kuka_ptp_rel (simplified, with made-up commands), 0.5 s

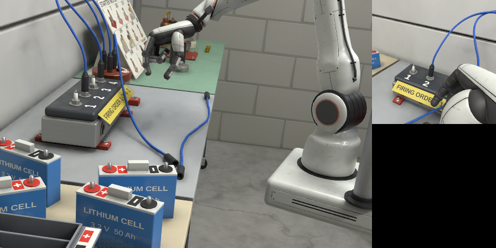R joints 20 13 101 36 72 -83, 628 10 202, -9 45 -89, 91 40 11, 22, tips 22 36 176, 21 97 178, 9 61 105, -14 57 93, -31 56 85. Torso joints 530. Base. Camera -115 1384 592, 39 -86 -34, -89 -44 9

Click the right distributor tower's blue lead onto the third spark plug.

PTP_REL {A1 -11.87, A2 -7.11, A3 10.65, A4 -4.13, A5 -5.17, A6 -5.52}
GRIP(21.3)
